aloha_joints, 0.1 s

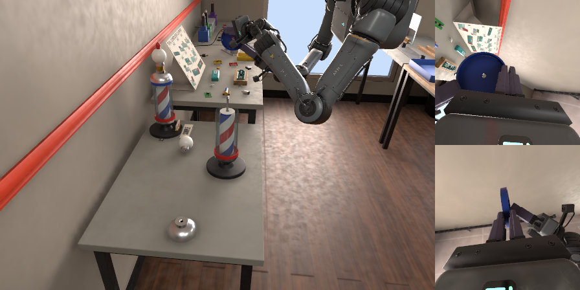R joints 0 32 -62 113 66 23 5, 432 -139 442, 83 8 56, -2 99 -12, 13. L joints 23 13 -41 120 -20 -42 -37, 501 -110 519, 66 -74 -15, 31 9 95, 4. Torso joints 569. Base. Camera 402 1251 822, 9 -84 -54, -99 -11 0
[0.401, 0.228, -0.712, 2.101, -0.346, -0.728, -0.638, 0.04, 0.001, 0.566, -1.081, 1.978, 1.149, 0.407, 0.095, 0.14, 0.569, 0.000, 0.000, 0.000]

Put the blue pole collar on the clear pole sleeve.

[0.401, 0.228, -0.712, 2.101, -0.346, -0.727, -0.638, 0.25, 0.001, 0.566, -1.081, 1.978, 1.148, 0.407, 0.095, 0.00, 0.569, 0.000, 0.000, 0.000]
